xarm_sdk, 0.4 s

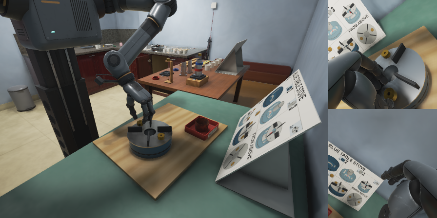R 597 71 558, 0 0 -100, 100 0 0, 96, tips 17 -13 122, 29 106 123, 6 107 125, -18 107 121. L 448 0 102, 0 -1 -100, -99 -11 0, 29, tips 17 -24 123, 26 -69 125, 6 -69 124, -13 -40 66. Camera 823 -386 424, -50 73 -47, 83 56 -1
right.set_servo_cartesian([597.4, 70.6, 557.8, -180.0, 0.1, 90.0])
right.set_gripper_position(850)
right.move_thumb(16.8, -12.7, 121.9)
right.move_index(29.1, 106.0, 123.5)
right.move_middle(5.6, 107.0, 124.6)
right.move_ring(-18.0, 106.8, 121.1)
left.set_servo_cartesian([447.9, 0.3, 102.0, 179.8, -0.3, -83.6])
left.set_gripper_position(253)
left.move_thumb(16.9, -24.3, 123.0)
left.move_index(25.6, -69.4, 124.6)
left.move_middle(5.6, -69.3, 124.3)
left.move_ring(-13.1, -40.3, 66.4)

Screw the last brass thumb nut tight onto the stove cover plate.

right.set_servo_cartesian([597.9, 68.8, 557.5, -180.0, 0.0, 90.0])
left.set_servo_cartesian([449.2, -2.6, 101.6, 180.3, 0.2, -37.6])
left.set_gripper_position(254)
left.move_thumb(17.6, -24.2, 123.1)
left.move_index(25.4, -70.1, 124.5)
left.move_middle(5.6, -69.8, 124.3)
left.move_ring(-13.2, -40.3, 66.5)
